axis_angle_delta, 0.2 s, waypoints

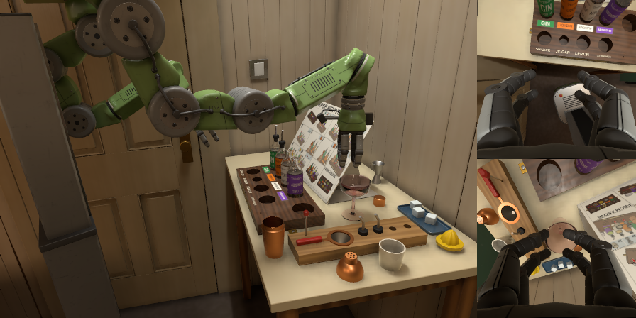R 595 -281 188, -1 1 -100, 67 74 0, 20, tips 18 -18 147, 18 18 146, -18 18 147, -18 -18 146. L 360 125 216, 40 -13 -91, -31 -95 0, 64, tips 18 40 146, 18 -40 146, -18 -39 146, -18 40 146. Base. Camera -66 -826 529, 46 81 -36, 85 -51 -7

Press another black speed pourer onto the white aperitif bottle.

right position: -0.2 -5.6 -2.8; rotation: -0.04 -0.05 1.00 10.0; gripper: 2.0; thumb: 0.0 0.0 0.1; index: 0.0 0.0 0.1; middle: 0.0 0.1 0.0; ring: 0.0 0.0 0.1
left position: -0.1 0.0 0.0; gripper: 6.4; thumb: 0.0 0.0 0.0; index: 0.0 0.0 0.0; middle: 0.0 0.0 0.0; ring: 0.0 0.0 0.0
base: 0.0 0.0 0.0
